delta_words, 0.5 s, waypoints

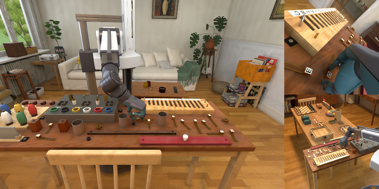R -15 406 570, 3 100 0, 99 -3 14, 11, tips 15 26 121, 15 70 123, 6 36 87, -9 31 78, -18 32 70. Base. Camera 426, 1 44 90, 100 -2 0

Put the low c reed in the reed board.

R right 0 close 8t500506501i500495500m500500500r500500500l500500500 B500500500
